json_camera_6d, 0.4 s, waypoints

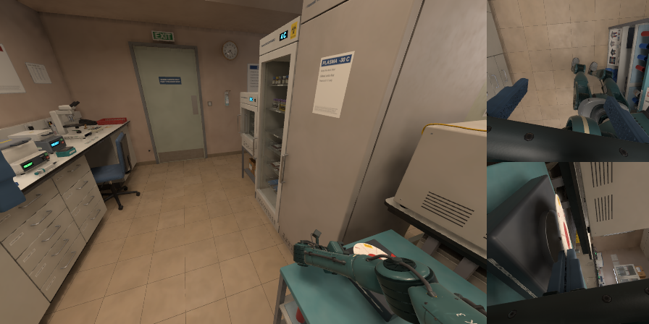R 411 350 593, 99 15 5, 15 -90 -41, 0. L -293 34 163, 0 91 41, 100 -1 1, 110. Base. Camera 651, 0 -91 -41
{"right": {"position": [0.411, 0.350, 0.593], "rotation": [0.013, -0.412, 0.911, 0.155, -0.900, -0.408], "gripper": 0.000}, "left": {"position": [-0.293, 0.034, 0.163], "rotation": [-0.013, -0.411, 0.912, 1.000, -0.006, 0.012], "gripper": 0.110}, "base": [0.000, 0.000, 0.000]}

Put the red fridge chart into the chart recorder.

{"right": {"position": [0.411, 0.355, 0.595], "rotation": [0.012, -0.412, 0.911, 0.151, -0.900, -0.409], "gripper": 0.000}, "left": {"position": [-0.293, 0.034, 0.163], "rotation": [-0.013, -0.411, 0.912, 1.000, -0.006, 0.011], "gripper": 0.110}, "base": [0.000, 0.000, 0.000]}
